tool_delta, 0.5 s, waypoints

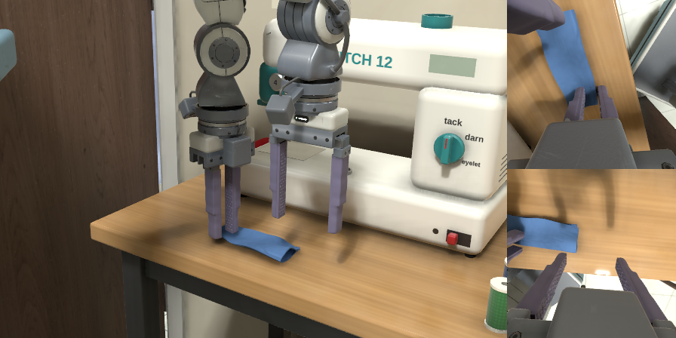R 68 315 726, 0 100 0, 83 0 -56, 69. L -38 365 800, 0 100 0, -75 0 -66, 18. Camera 1148, 0 33 94, 100 -1 0

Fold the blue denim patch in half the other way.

R500500500 L503514486500500500500
